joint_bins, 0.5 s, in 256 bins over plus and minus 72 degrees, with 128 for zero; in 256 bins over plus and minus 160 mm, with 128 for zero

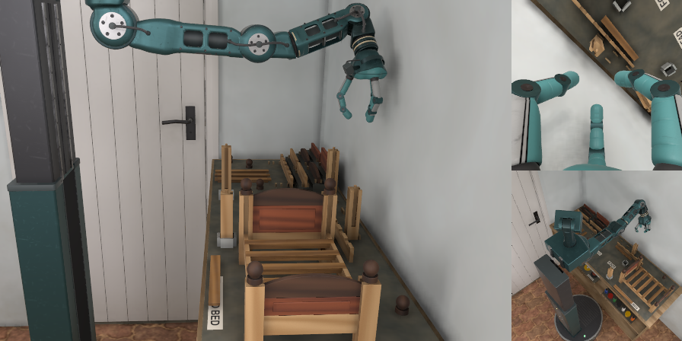R joints -2 78 33 -40 -99 -112, 693 -43 359, 0 0 -100, -23 97 0, 51, tips 0 -34 152, 30 17 152, -29 17 152. Torso joints 781. Base. Camera 298 -1215 580, 10 95 -30, 100 -10 2

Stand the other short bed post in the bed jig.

128 128 127 128 128 128 89 128 128 128 128 128 128 128 128 128 99 128 128 128
